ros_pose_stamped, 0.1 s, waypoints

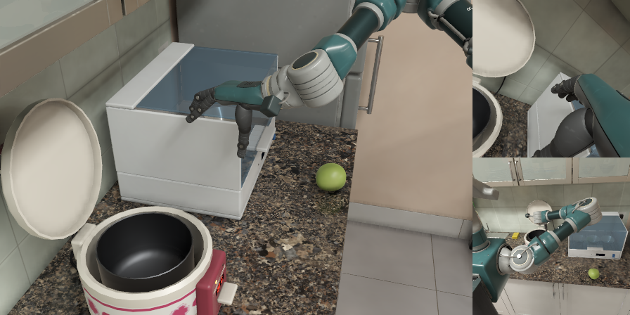R 579 -169 1233, 39 -5 -92, 88 -25 39, 96, tips 15 -12 123, 21 105 125, 4 106 125, -13 107 122, -28 104 103. Camera 337 584 1687, 22 -81 -54, -97 -26 0
pose: {position: {x: 0.5789, y: -0.1686, z: 1.2335}, orientation: {x: 0.777, y: 0.596, z: 0.145, w: 0.141}}
gripper: {position: 0.0960}
thumb: {thumb_x: 0.0152, thumb_y: -0.0119, thumb_z: 0.1230}
index: {index_x: 0.0213, index_y: 0.1046, index_z: 0.1246}
middle: {middle_x: 0.0038, middle_y: 0.1060, middle_z: 0.1253}
ring: {ring_x: -0.0127, ring_y: 0.1068, ring_z: 0.1219}
little: {little_x: -0.0283, little_y: 0.1035, little_z: 0.1027}

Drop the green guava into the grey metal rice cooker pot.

pose: {position: {x: 0.5171, y: -0.2476, z: 1.2135}, orientation: {x: 0.804, y: 0.575, z: 0.108, w: 0.104}}
gripper: {position: 0.0951}
thumb: {thumb_x: 0.0152, thumb_y: -0.0120, thumb_z: 0.1229}
index: {index_x: 0.0212, index_y: 0.1054, index_z: 0.1245}
middle: {middle_x: 0.0038, middle_y: 0.1062, middle_z: 0.1252}
ring: {ring_x: -0.0128, ring_y: 0.1068, ring_z: 0.1219}
little: {little_x: -0.0284, little_y: 0.1045, little_z: 0.1029}
